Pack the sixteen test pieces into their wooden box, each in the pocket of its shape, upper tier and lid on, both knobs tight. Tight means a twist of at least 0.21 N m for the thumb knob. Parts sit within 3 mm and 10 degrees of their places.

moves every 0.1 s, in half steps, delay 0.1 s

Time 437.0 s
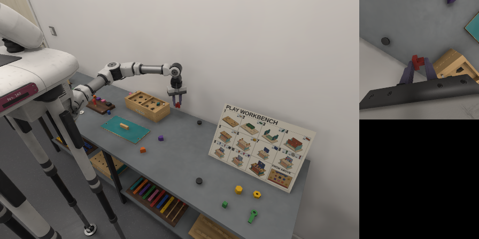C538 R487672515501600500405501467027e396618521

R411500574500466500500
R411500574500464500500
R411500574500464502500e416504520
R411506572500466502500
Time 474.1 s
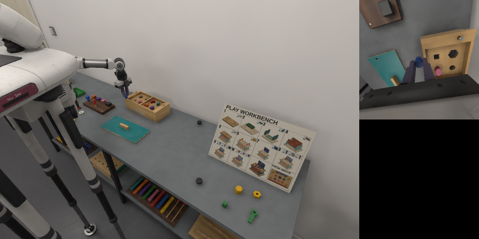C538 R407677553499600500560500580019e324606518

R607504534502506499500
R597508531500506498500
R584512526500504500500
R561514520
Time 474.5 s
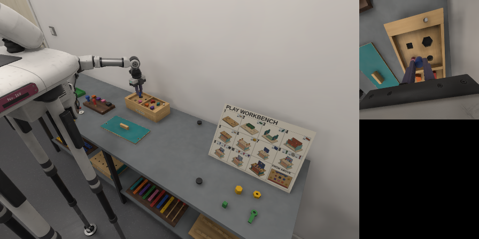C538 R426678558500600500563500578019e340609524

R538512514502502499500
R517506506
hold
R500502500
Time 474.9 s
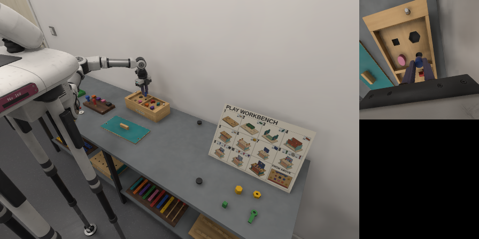C538 R434680560500600500564500577019e350611527

hold
hold
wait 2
R500504500
R500510500
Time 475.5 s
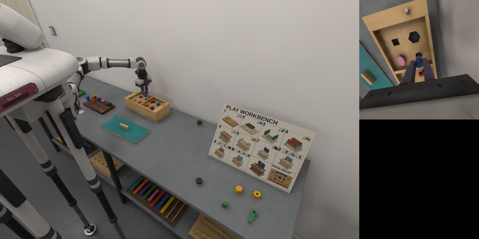C538 R434680560500600501564499577019e350611527

R500520502
R500528502
R500530500
R500528500
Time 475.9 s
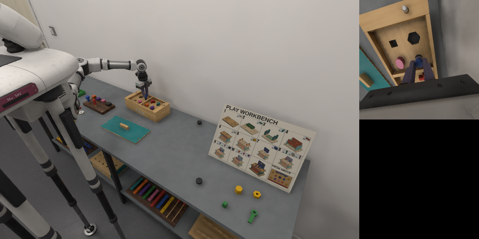C538 R434685561500600500564500577019e350613527

R500524500
R500518500
R500512500
R500506500
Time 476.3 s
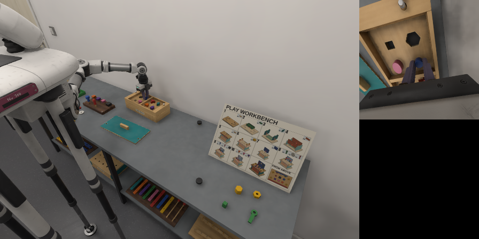C538 R434690561500600500564499577019e350616527

hold
hold
R500502500500500502514
R500502500500500502508
hold
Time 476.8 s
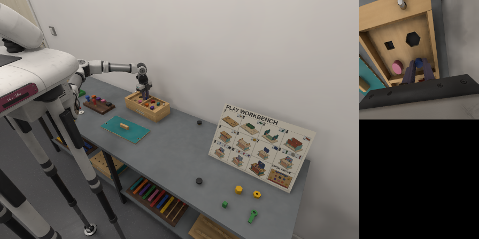C538 R434690561500600500564500577019e351616528

hold
hold
hold
hold
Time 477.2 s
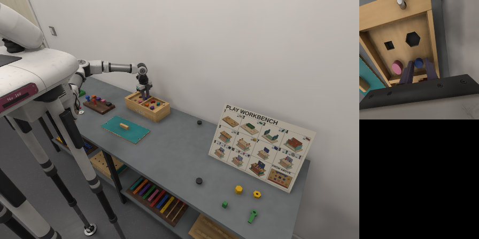C538 R434690561499600500564500577027e351616528

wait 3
R500492500
R500482500
R500466500e496494499
R500454500e495486497
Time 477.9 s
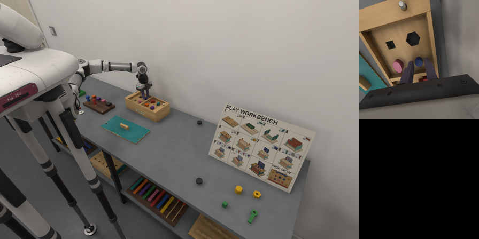C538 R434686561499600500564500577027e350615527

R500454500
R500462500
R500476500
R500488500
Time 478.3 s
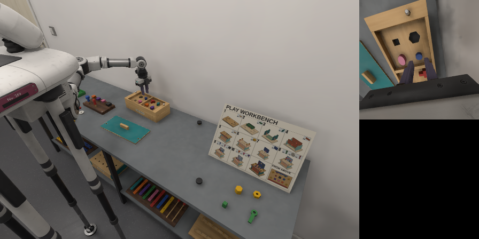C538 R434678561500600501564500577027e350612527

hold
hold
hold
B499498497
B497492490
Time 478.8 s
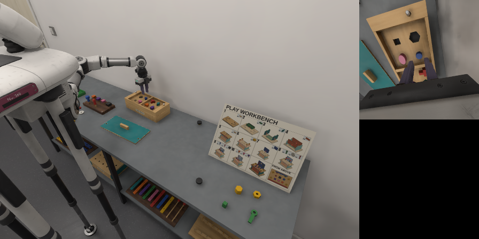C538 R434677561499600500564500577027e350611526

B494483479
B492474468
R504498499500500500500 B489468460
B488465456
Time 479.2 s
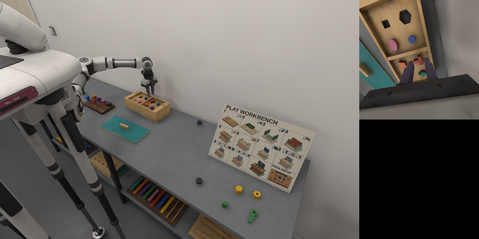C538 R449677551500600500568500573027e364611521

B487465455
B488466456
B489470461
B491475468
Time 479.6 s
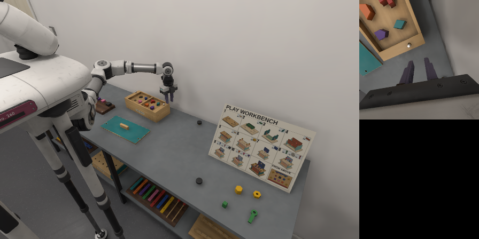C538 R483677524500600500577500563027e394611506

B494483478
R498500501 B498492489
hold
hold
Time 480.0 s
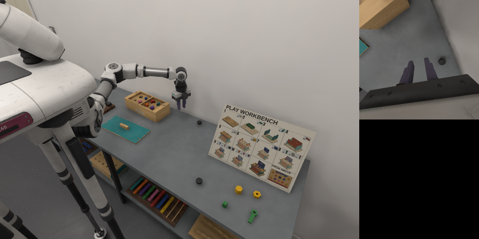C538 R499677507500600501582500558027e410611496

hold
hold
hold
hold
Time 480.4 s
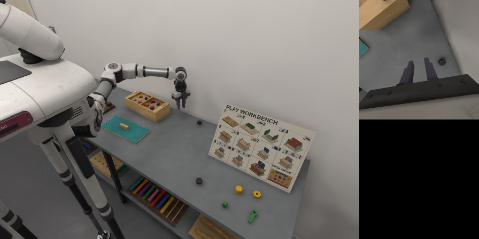C538 R499677508500600500582500558027e409611497

hold
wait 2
R501500494500502500504
R504500485500504500500
R511500464500510500500
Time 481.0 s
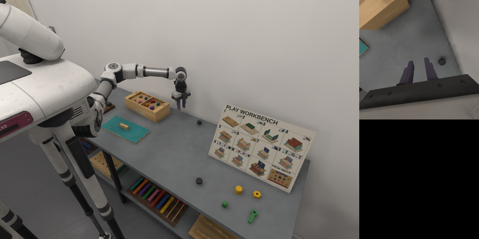C538 R499677508500600500582500557027e409611497

R520500439500516500500
R526500416500522500500
R530500400500526500500
R534500391500528500500
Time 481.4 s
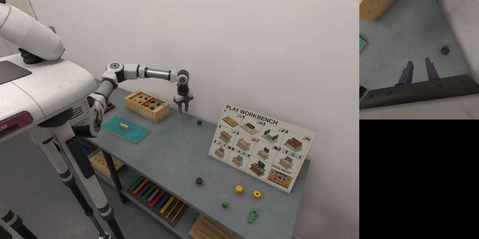C538 R503677495500600500588500548031e412610496

R534500391498528500500
R534500391498528500500
R534500391500528500500
R534500391500528500500
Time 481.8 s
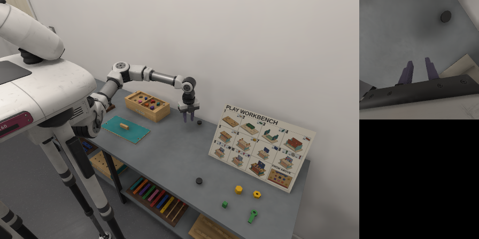C538 R510677472500600500596500528031e422609493

R534500393498528500500
R534500391498530500500
R534500391500530500500
R534500391500528500500
